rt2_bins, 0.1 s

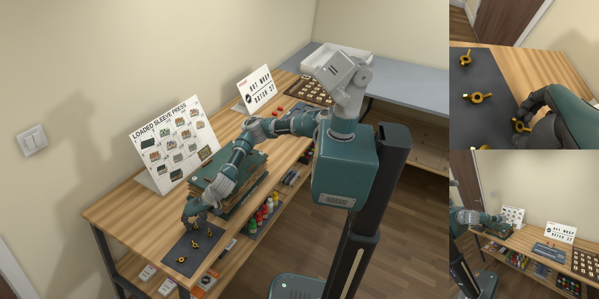R 504 81 23, 0 0 -100, 95 30 0, 26, tips 15 26 125, 24 67 125, 7 67 125, -10 41 66, -22 39 59. Base. Camera 176 882 1062, 20 -76 -61, -97 -25 0

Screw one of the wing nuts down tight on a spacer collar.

0 128 128 127 128 128 128 185 128 128 128 128 128 128 128 128 128 128 128 128 128 128 128 128 128 128
